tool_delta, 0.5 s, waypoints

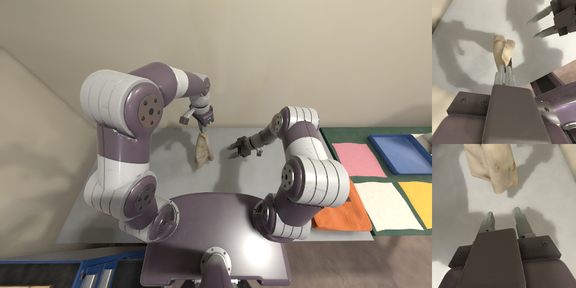R 75 700 391, -71 71 3, 5 1 100, 46. L -57 508 407, 0 100 1, 65 0 -76, 2. Base. Head 0 57. Camera 1682, 0 84 54, 100 0 0

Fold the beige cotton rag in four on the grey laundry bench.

R514496558504501495504 L500500500500500500502 B500500500
